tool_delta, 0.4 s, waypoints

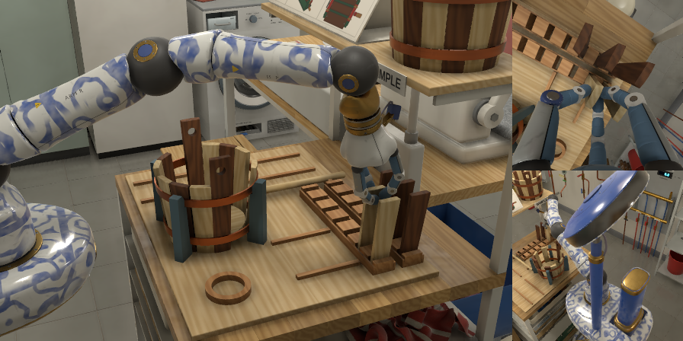R 199 522 956, 23 95 21, 35 12 -93, 11, tips 0 -19 147, 9 6 146, -8 6 146. Base. Camera 1565, -1 44 90, 100 2 0

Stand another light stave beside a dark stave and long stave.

R503500488500500500489t500517492i482488488m517489487 B500501500
